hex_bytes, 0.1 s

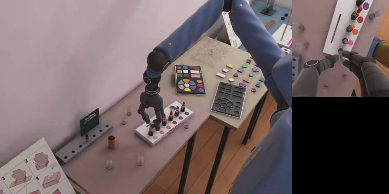R 71 1099 1066, 3 100 -3, 88 -5 -47, 8, tips 0 -15 176, 15 13 177, -15 18 178. Camera 1211, 3 66 75, 100 -4 0

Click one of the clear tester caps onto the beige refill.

8058058097FF7F68E7FFF800800800800800800800800800
